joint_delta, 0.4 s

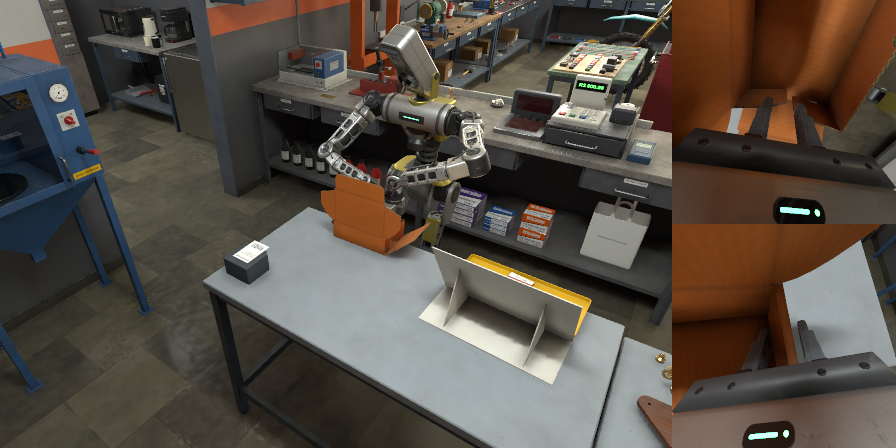R joints 46 23 -82 101 6 -93 64, 473 -97 834, 65 -24 -72, 6 -93 37, 38. L joints 88 34 -110 103 80 -69 -15, 428 126 880, 7 1 -100, -100 -7 -7, 31. Torso joints 445. Base. Camera 1669 895 1883, -63 -53 -56, -63 78 -3

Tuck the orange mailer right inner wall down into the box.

R489495486469480524515499 L490497497485509503487501 T498 B500500500
